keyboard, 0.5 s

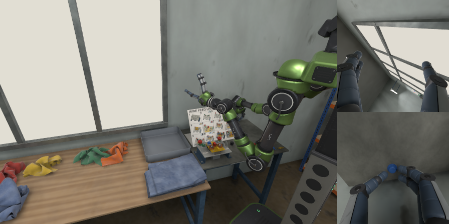R 672 888 1558, -5 99 10, -98 -3 -19, 21, tips 0 -20 146, 12 19 147, -12 18 147. L 147 353 1066, -58 -62 53, -46 79 41, 126, tips 0 75 145, 12 -74 147, -12 -74 147. Base. Camera 924, 0 45 89, 100 1 0

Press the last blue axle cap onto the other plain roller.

R> f8 x21 thumb 0 9 0 index 0 -9 0 middle 0 -9 1
